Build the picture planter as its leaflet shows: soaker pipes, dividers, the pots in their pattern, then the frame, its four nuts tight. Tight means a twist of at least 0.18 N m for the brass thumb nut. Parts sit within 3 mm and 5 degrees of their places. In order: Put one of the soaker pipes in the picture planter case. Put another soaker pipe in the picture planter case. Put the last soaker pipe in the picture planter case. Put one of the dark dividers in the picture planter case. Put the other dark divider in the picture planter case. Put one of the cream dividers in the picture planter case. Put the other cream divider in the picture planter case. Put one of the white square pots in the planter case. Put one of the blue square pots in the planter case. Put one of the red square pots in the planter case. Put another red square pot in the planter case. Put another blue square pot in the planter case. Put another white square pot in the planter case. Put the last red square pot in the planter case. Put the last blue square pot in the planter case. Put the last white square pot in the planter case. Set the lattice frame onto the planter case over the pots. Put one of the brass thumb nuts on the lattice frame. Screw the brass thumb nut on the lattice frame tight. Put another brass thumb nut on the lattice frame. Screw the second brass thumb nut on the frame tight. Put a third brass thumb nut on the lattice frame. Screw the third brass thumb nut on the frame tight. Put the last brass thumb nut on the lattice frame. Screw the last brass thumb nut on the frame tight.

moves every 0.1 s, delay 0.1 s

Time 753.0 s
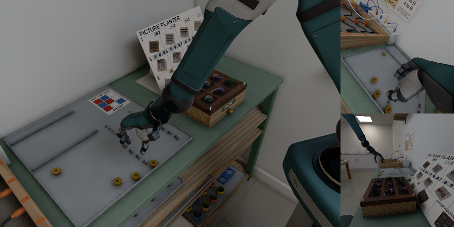C540 R474643386492599494414496552041t515519624i521574625m504575625e546516359

hold
hold
Ri500501500 B500500500
Rt500495501i500507502m500503501
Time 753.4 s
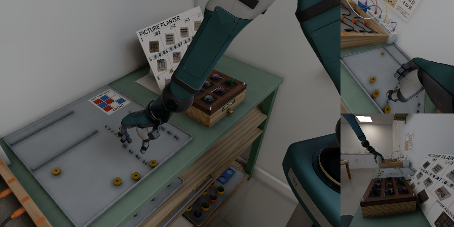C540 R474643386492599494414496552041t515519624i521575625m504575625e546516359

Rt500484502i501516502m500513502
Rt500474500i502526500m501524501
Rt500474497i502524497m502527499
Rm502520498
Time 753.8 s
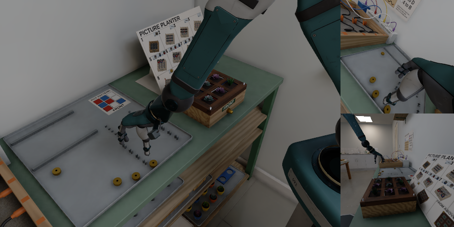C540 R474643387492599494415496552087t515496625i523600626m505596627e546516359

Rt500492498
hold
hold
hold
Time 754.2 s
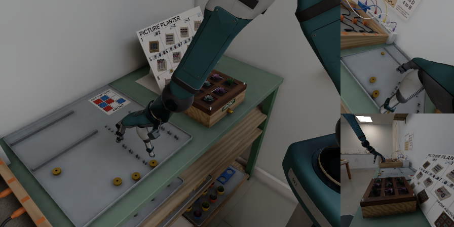C540 R474643387492599494415496552096t515488623i523602626m506606625e546516359

R503499503500500499500t500511501i501493500m500490500
R507502506501500499500i501490500m500488500
R512517511502500498500t500514501m500488500
R516535515503500497500t500512500i500491499m500488500
R517544518503500496500t500513500i500490500m500488500
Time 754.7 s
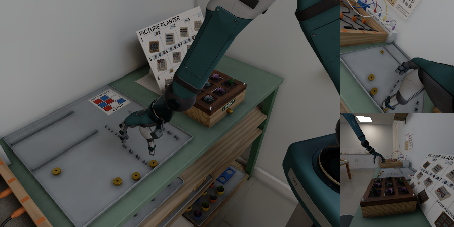C540 R477646389493600496414497552080t515499624i524592626m506595625e545517361

R517545518503500496500t500512500i500489500m500488500
R515538515502500497500t500512500i500488500m500488500
R512529511502500497500t500511500i500489500m500488500
R507515507t500503500i500498500m500498500
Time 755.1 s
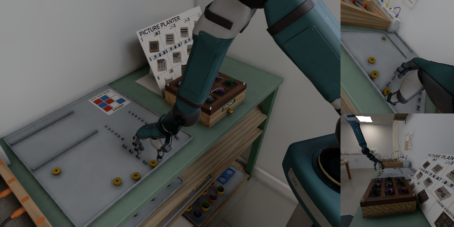C540 R484663396499600499414499552052t515513624i524580626m506581625e536528370

R504505503t501513498i499494499m500494499
Rt500499500i500499500m500499500
Rt500509499i499492499m500493499
Rt499497500i500499500m500499500
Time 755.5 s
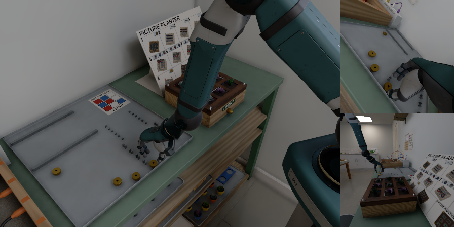C540 R486667397500600500414500551035t516524624i523573625m506574625e535531372

Rt500507499i500497499m500497499
Rt500497501i501502501m500501501
R499500499
hold
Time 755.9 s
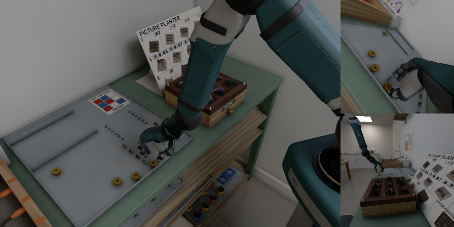C540 R486667397500600500414500551032t515525624i524571625m506572625e535531372

hold
hold
R500511500
R501521500
R500523501
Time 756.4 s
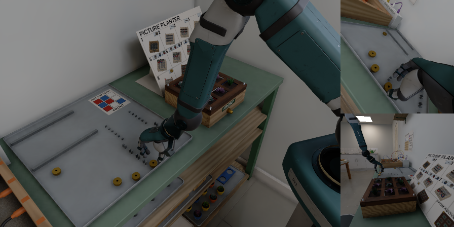C540 R486670397500600500414500551035t515522625i524572626m506572626e533534374

R500517501
R502513499i500503500
hold
Ri500505501
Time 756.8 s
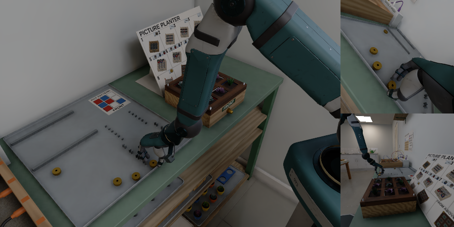C540 R485673398498600501414498551034t515522625i524569624m506572626e531536374

hold
Rt500506500i501502503m500494500
Ri501501502
Rt500506500i501500502m500494500
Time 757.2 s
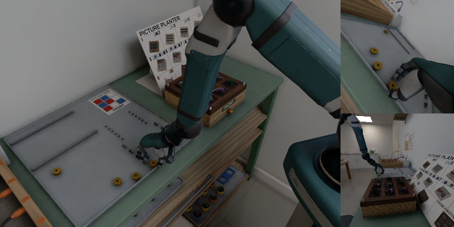C540 R484674397497600501414497552033t515523625i523569624m506571626e531537374

Rt500506499i501499501m500494499
Rt500505500m500494500
Rt500500499i501499501m500495500
Rt500498500i500499501m500495500
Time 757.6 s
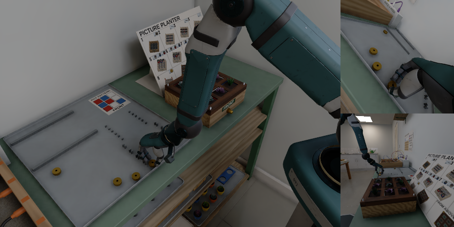C540 R484673398497600501414497552020t515530624i523567624m506563625e531537374

Ri500498501m500499500
hold
Rt500502500i500502501m500499499
Rt500507498i500500501m500496498
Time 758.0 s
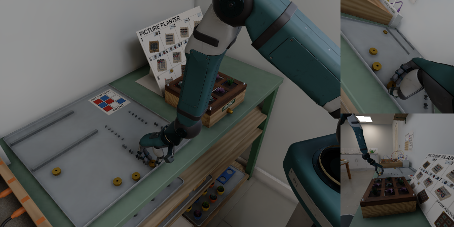C540 R484673398497600501414497552020t515528624i523567624m506560626e531537374

Rt501511497i500498500m500494498
Rt501511497i500497500m500494498
hold
hold
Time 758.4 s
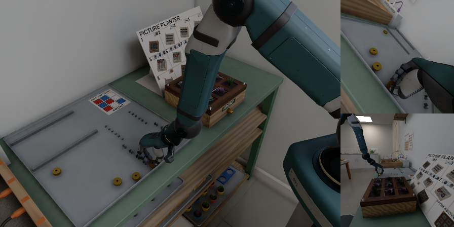C540 R484673398497600501414497552015t516533623i523567624m506559625e531537374

R503504499499500498500t500505499i500498500m500496498
R501498500500500500500t500498500i500501501m500503499
R497494503503500505500t499490501i501504501m500510500
R494491506507500510500t499488501i501506501m500513500
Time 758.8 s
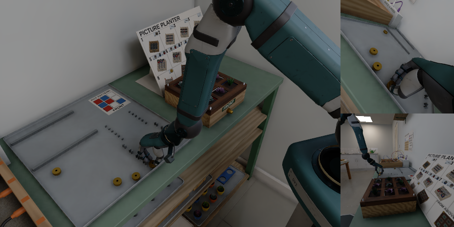C540 R484673397497600501415497552015t516534623i523566624m507560625e531536374

R493493506508500512500
R493496506508500511500
R496498504505500507500
R498499501502500503500
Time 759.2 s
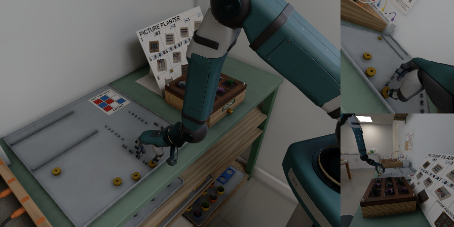C540 R481670401480597512417477550035t515522624i524572625m507572625e530539375

hold
hold
hold
hold
R500505500
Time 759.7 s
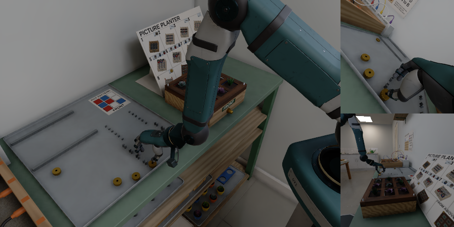C540 R480670401479597512417476550036t515522624i524572625m507573625e530539375

R499508500
R499507504
R500504508500501500500
R501504512500502500500t500499500
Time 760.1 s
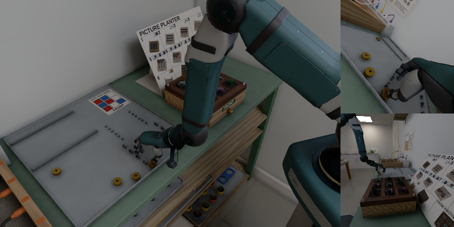C540 R480671402479597513417476551035t516522624i524572625m507573625e529541376

R501503514500503500500
R501502514t498497501
R501499511500502500500
R505494505497501495500
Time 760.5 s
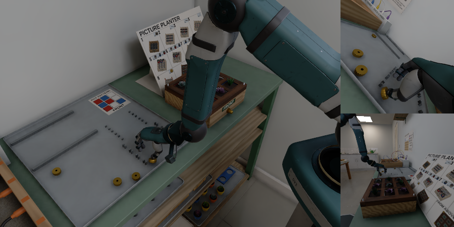C540 R480672406480597513419476553035t517523624i524572625m507573625e530541378

R508490499494501490500t498498500
R510489495491500487500t499500500
R510492494491500486500t500501500
R506496497494500491500
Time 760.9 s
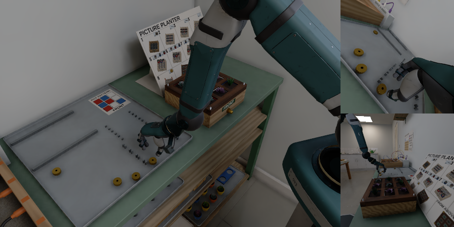C540 R484668405494600504417493555037t515520625i524572625m507573625e534534377

hold
hold
hold
R495503498504499505500
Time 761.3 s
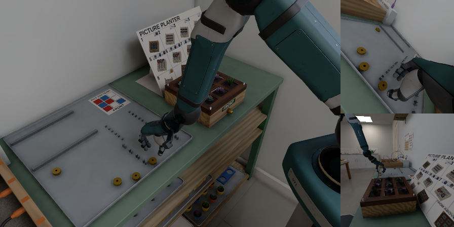C540 R485668405500600500417500556036t515521625i524572625m507573625e536532376

R491506497507498511500
R488509496509498514500
R489509496508498513500
R493508497505498508500
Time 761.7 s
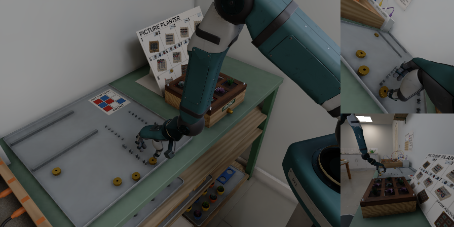C540 R481670404485598510417482553036t515521625i524572625m507573625e532536376

R497507499502499504500
R500505502501500501500
R501504506500501500500
R500504511500502500500t500499500
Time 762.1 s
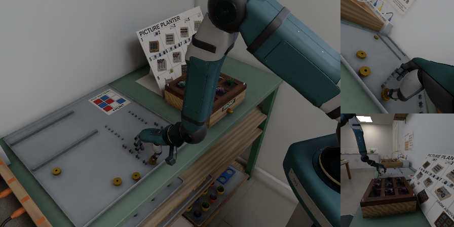C540 R480671405480597513418476552035t516522624i524572625m507573625e530541378

R500504514500503501500
R500500510t499498500
R501497504500501499500
R504496499496500494500t498498500
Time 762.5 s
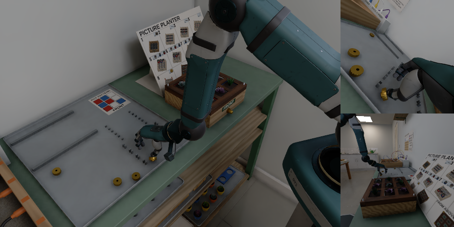C540 R480671408481597513419477554036t515522624i524572625m507573625e531541379

R508495495493500489500
R510496494491500487500
R509497494491500487500
R506498496494500491500t500501500
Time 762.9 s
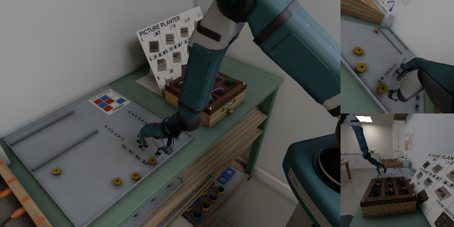C540 R484670406495600504417494555037t515521624i524572625m507573625e533536377

hold
hold
hold
R495502498503499504500
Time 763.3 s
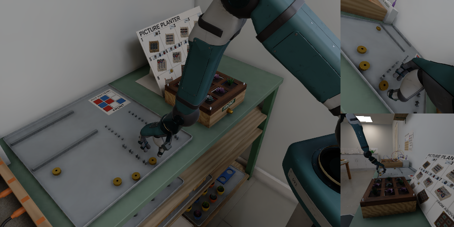C540 R485670405500600500417500555036t515522624i524572625m507573625e535534376

R491504497505498508500
R489505496507498510500
R489505495506498510500
R492506497504499507500
